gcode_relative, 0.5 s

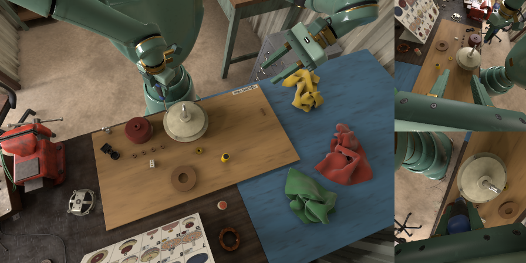R 360 -64 224, 1 -1 -100, 81 58 0, 29. L 501 237 360, -1 -71 -70, -100 1 0, 45. Base. Camera 770 -78 801, -36 13 -93, 34 94 0

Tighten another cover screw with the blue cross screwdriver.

T1 G91 G1 X-1.2 Y-0.7 Z0.0 A0.3 B0.9 C61.7 S18.9
